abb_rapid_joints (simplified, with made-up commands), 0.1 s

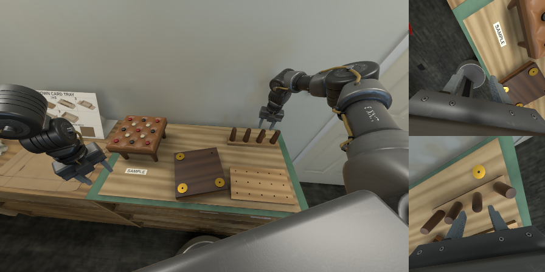R joints 95 44 -126 61 -62 19 -36, 585 -515 168, 0 0 -100, -55 -83 0, 50. L joints 112 40 -116 125 -71 8 21, 441 269 285, 0 0 -100, 48 -88 0, 58. Torso joints 902. Base. Head -16 49. Camera 126 -22 745, 63 -18 -75, -27 -96 0
T_ROB_R: MoveAbsJ [94.7,43.7,-126.2,60.6,-62.2,18.6,-36.1], v10, fine, tool0;
T_ROB_R: g_MoveTo 50.1;
T_ROB_L: MoveAbsJ [112.4,39.5,-116.4,124.7,-70.9,7.6,21.3], v10, fine, tool0;
T_ROB_L: g_MoveTo 58.4;
Set_torso [901.7];
Set_base [0.0,0.0,0.0];
Set_head [-15.9,48.7];

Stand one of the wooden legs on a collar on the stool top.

T_ROB_R: MoveAbsJ [93.9,43.4,-126.1,59.8,-61.6,18.6,-36.2], v40, fine, tool0;
T_ROB_L: MoveAbsJ [112.3,39.6,-116.3,124.8,-70.8,7.5,21.2], v10, fine, tool0;
Set_base [0.1,0.0,0.0];
